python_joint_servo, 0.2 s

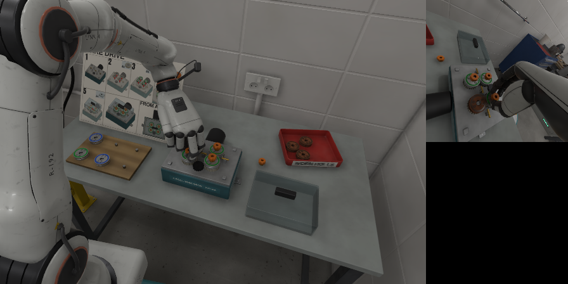R joints 4 20 103 -58 104 112, 492 -144 121, 0 -1 -100, -77 -63 1, 16, tips 17 46 176, 34 81 177, 8 85 178, -15 61 80, -31 59 72. Torso joints 483. Base. Camera -70 -294 699, 72 10 -68, 18 -98 4
arm.servo_j([0.076, 0.346, 1.804, -1.010, 1.814, 1.961])
arm.gripper.move(0.016)
arm.move_thumb(0.017, 0.046, 0.176)
arm.move_index(0.034, 0.081, 0.177)
arm.move_middle(0.008, 0.085, 0.178)
arm.move_ring(-0.015, 0.061, 0.080)
arm.move_little(-0.031, 0.059, 0.072)
torso.move(0.483)
base.move(0.000, 0.000, 0.000)

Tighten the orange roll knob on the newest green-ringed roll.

arm.servo_j([0.131, 0.413, 1.703, -0.950, 1.959, 2.052])
arm.gripper.move(0.000)
arm.move_thumb(0.024, 0.072, 0.168)
arm.move_index(0.032, 0.070, 0.173)
arm.move_middle(0.008, 0.073, 0.173)
arm.move_ring(-0.015, 0.061, 0.079)
arm.move_little(-0.030, 0.059, 0.072)
